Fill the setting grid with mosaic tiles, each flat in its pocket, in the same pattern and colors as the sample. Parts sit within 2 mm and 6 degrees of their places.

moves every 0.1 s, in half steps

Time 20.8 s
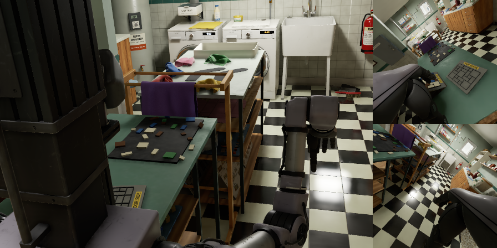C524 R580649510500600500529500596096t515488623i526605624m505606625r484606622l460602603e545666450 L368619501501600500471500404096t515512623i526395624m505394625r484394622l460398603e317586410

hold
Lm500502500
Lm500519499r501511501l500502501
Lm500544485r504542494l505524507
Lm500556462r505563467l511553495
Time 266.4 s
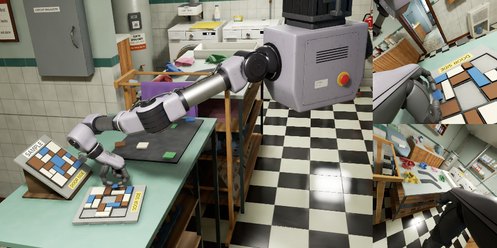C524 R637600756500600500462500593096t515488623i526605624m505606625r484606622l460602603e647616687 L420693561500600494401499488008t515472609i522441609m505455563r488457556l472460551e463617535

hold
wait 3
L498506500490500500500
L498514502480498501500
L500514506484498501500
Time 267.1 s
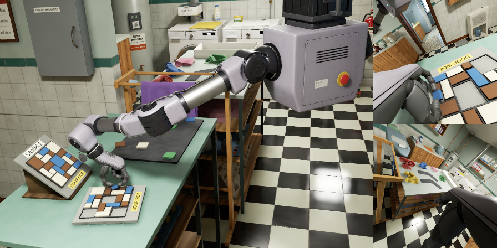C524 R637600756500600500462500593096t515488623i526605624m505606625r484606622l460602603e647616687 L420695561500599487401498488008t515472609i522441609m505455563r488457556l472460551e464621538

L500510502
L498504502
L500504504
hold
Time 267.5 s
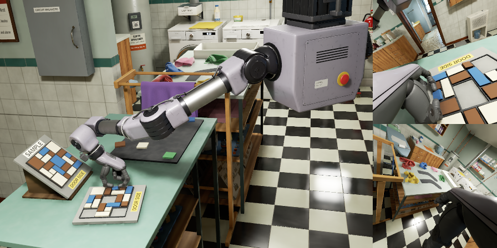C524 R637600756500600500462500593096t515488623i526605624m505606625r484606622l460602603e647616687 L420696562499599484401497487008t515471609i522441609m505455563r488457556l472460551e465624540

hold
Lt501494498i500505498
Lt500498499i500502499
L500500500502500500500t500501500i500499500
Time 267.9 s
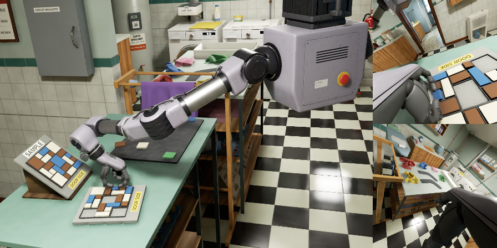C524 R637600756500600500462500593096t515488623i526605624m505606625r484606622l460602603e647616687 L420696562499599484401497487008t515472609i522441609m505455563r488457556l472460551e465624540

L500498500
L500490500t500502500i500498500
L502480506498500500500i500498500m500500501
L511472526498494500500t500504500i500493500m500501505r500502505l500501504
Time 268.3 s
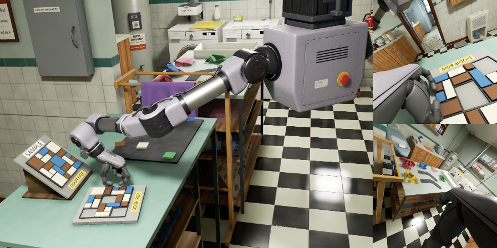C524 R637600756500600500462500593096t515488623i526605624m505606625r484606622l460602603e647616687 L420693563499599484401497487011t515473609i522439609m505455564r488457556l472460552e464622539

L522470551500484500500t500506500i501491500m500502507r500501505l501502505
L533476577502478500500t500509500i501489500m500501507r500501505l501502506
L542482596504474502500t500510501i501489500m500500506r500501505l500501504
L547490606504470502500i501492501r500501505l500500503
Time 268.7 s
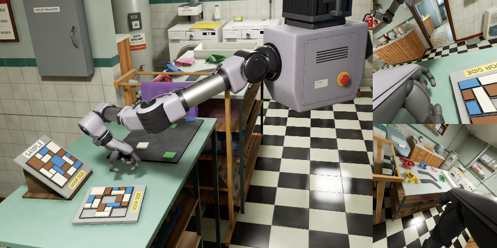C524 R637600756500600500462500593096t515488623i526605624m505606625r484606622l460602603e647616687 L428688580500599484404496471027t515484609i523426609m505457572r489459563l473463558e463617536

L546496604504468502500t500503500r500501504
L546500604506470502500m500500501
L546500604506470502500i500499500
L547500606504470502500
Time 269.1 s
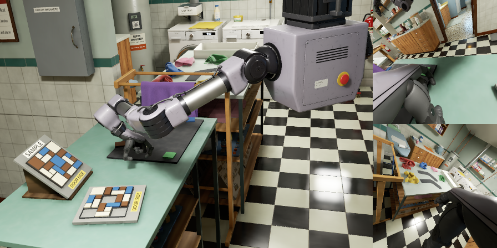C524 R637600756500600500462500593096t515488623i526605624m505606625r484606622l460602603e647616687 L438688602502599487413495450030t515485609i524423610m505457574r489460566l473462559e464623539

L544500604504470502500
L544500604504470502500
L544500602504470502500
L544500604504470502500
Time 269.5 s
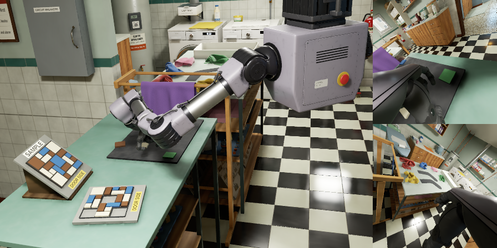C524 R637600756500600500462500593096t515488623i526605624m505606625r484606622l460602603e647616687 L448688625503599489427495432031t515485609i524422610m505457574r489460566l473462559e469636547

L544500602504472504500
L546500604504472504500
L546500604504470504500
L544500602504470504500
